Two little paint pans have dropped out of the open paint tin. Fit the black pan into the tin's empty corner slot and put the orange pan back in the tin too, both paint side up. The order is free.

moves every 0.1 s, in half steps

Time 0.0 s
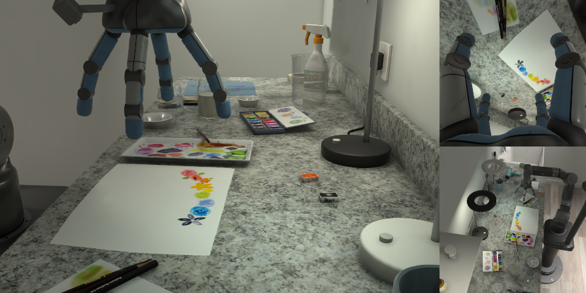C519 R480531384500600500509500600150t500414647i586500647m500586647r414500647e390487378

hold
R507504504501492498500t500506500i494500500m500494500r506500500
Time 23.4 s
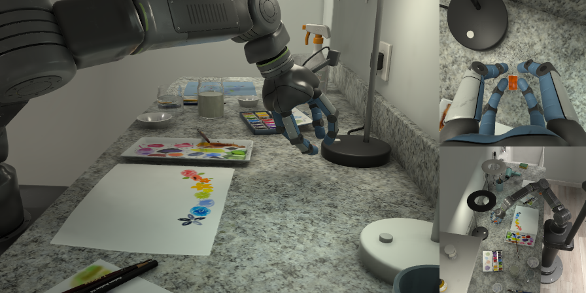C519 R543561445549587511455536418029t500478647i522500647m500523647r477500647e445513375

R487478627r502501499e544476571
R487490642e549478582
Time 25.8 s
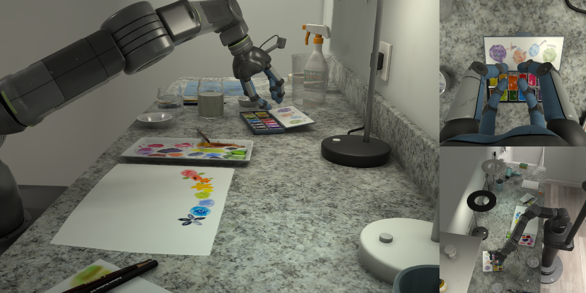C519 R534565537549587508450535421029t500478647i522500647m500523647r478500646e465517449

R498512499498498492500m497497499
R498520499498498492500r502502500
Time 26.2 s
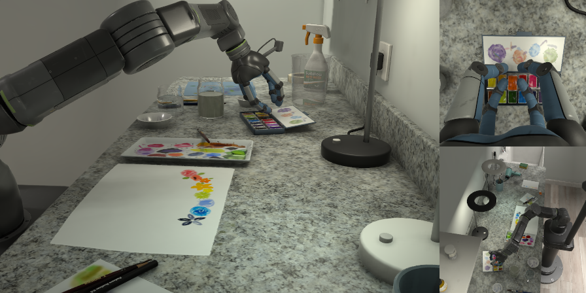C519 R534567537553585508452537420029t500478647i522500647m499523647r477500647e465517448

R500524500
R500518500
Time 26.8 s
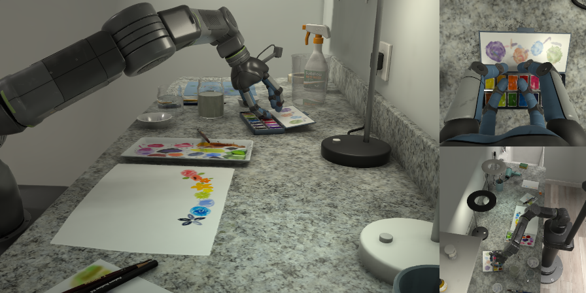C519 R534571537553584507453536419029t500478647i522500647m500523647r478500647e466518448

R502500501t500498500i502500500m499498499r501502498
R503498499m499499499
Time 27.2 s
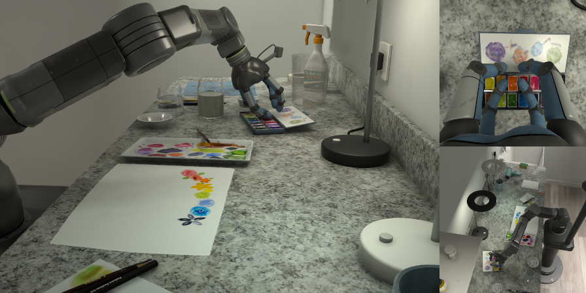C519 R534571537553584507453536420032t500476647i524500647m500524646r477501646e466518448

R503498502m498502500r498502500
R502498501t500497500i504500500m499504500r496501500
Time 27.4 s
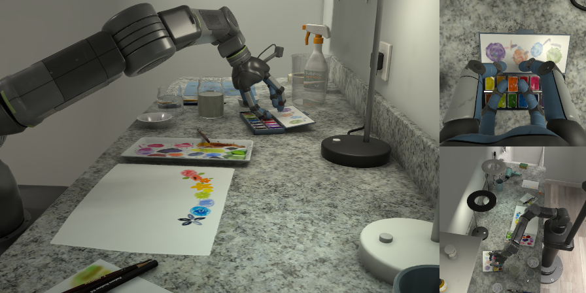C519 R534571537553584507453536420036t500474647i526500647m499525646r475502646e466518448

Rm500504500r496500500
Ri502500500
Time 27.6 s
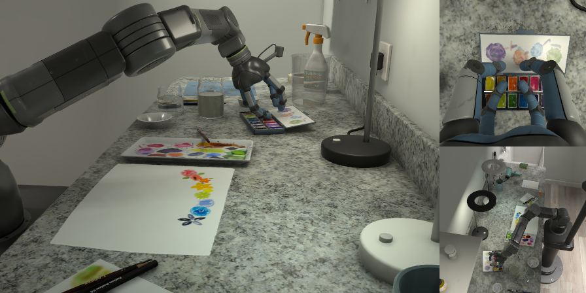C519 R534570537553584507453536420039t500472647i528500647m499528646r472502646e466518448

Rt500499500m501501500r499499501
Rr500498501
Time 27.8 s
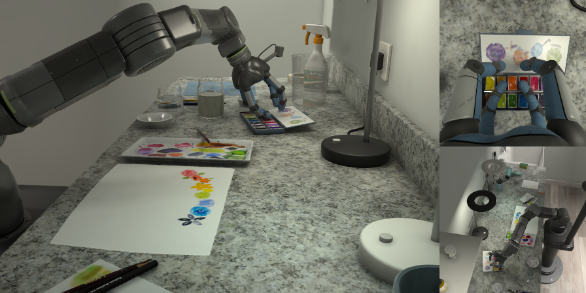C519 R534570537553584507453536420040t500472647i528500647m499528646r472501646e466518448

hold
hold
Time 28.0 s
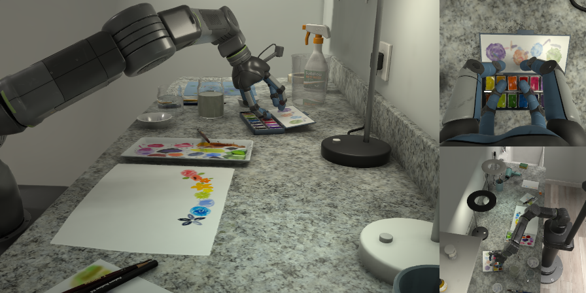C519 R534570537553584507453536420041t500472647i528500647m499528646r472500646e466518448

hold
R500490500
R500478500
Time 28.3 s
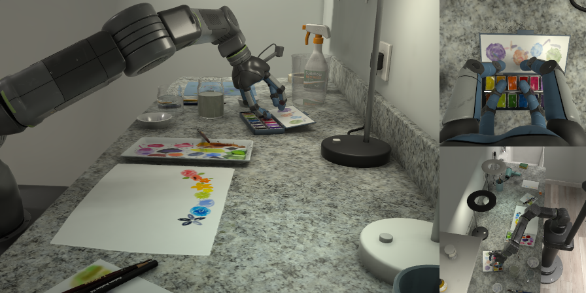C519 R534570537553584507453536420041t500472647i528500647m499528646r472500646e466518448

R500456500
R498436499
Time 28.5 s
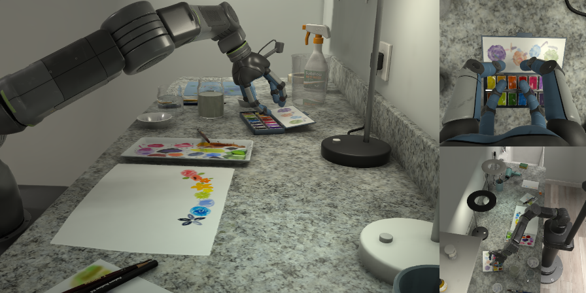C519 R535567537553584507453536419041t500472647i528500647m499528646r472500646e465517448

R491414492
R478402483
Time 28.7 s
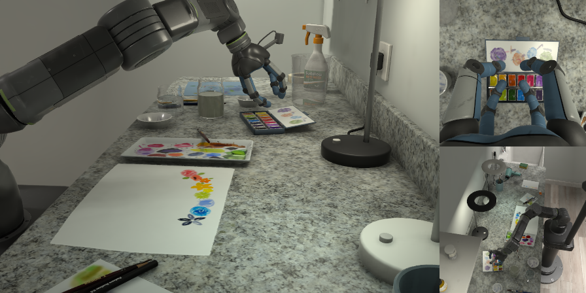C519 R534560537553584507453536419041t500472647i528500647m499528646r472500646e464515449

R463402469
R448414459t500497500i503500500m501503501r497500500e482448450
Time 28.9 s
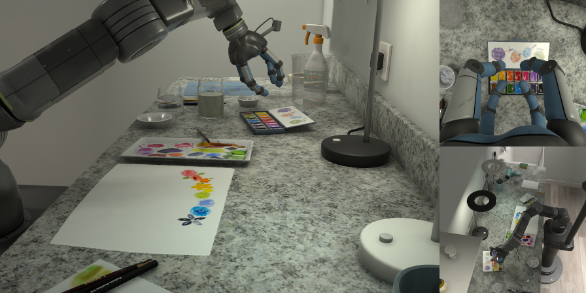C519 R531553534553584507453537420041t500472647i528500647m500528646r472500646e462512447

R443432456t500491500i509500500m501509501r491500500
R444448457t500491500i509500500m500509500r490500500
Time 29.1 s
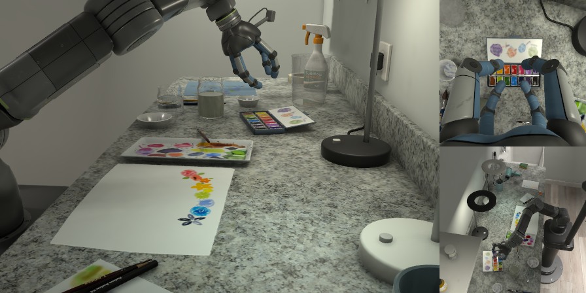C519 R527547531553584507453537420051t500466647i533500647m500533647r467500646e461508443

R453462462r493500500
R462472471
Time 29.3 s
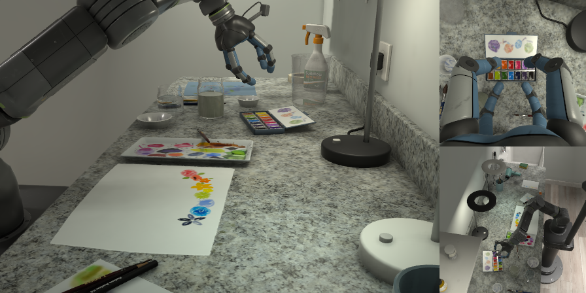C519 R523545528553584507453537420059t500462647i537500647m500537646r463500647e460505438

R474484481
hold
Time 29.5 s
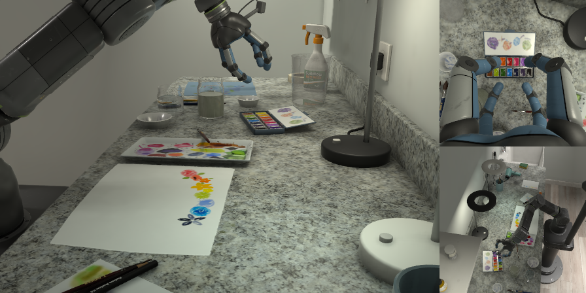C519 R521543526553584507453537420059t500462647i538500647m500538646r462500647e459503436

hold
hold
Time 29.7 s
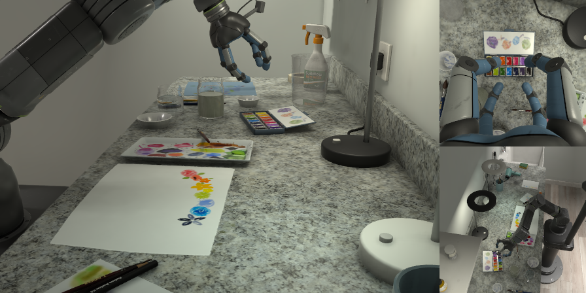C519 R521543526553584507453537420060t500462647i538500647m500538646r462500647e459502435

hold
hold
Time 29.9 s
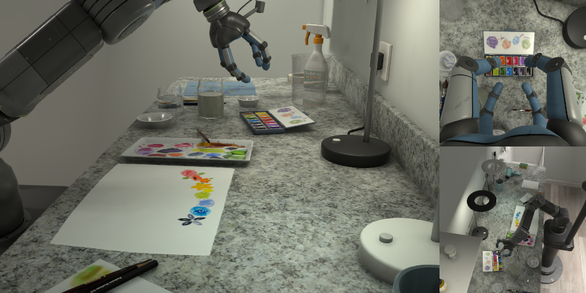C519 R521543526553584507453536420060t500462647i538500647m500538646r462500647e459502435

hold
hold
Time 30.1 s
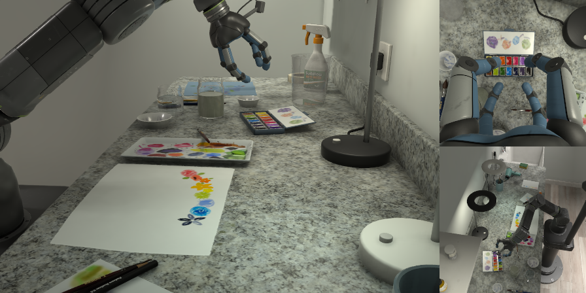C519 R521543526553584507453536420060t500462647i538500647m500538646r462500647e459502435

hold
hold
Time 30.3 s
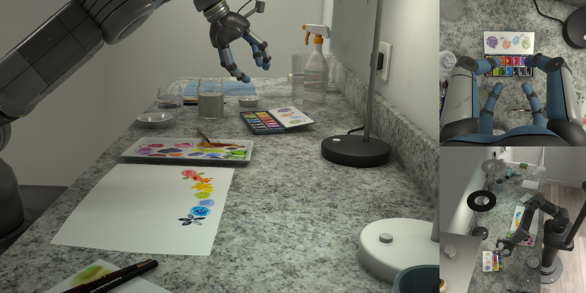C519 R521543526553584507453536420060t500462647i538500647m500538646r462500647e459502435

done
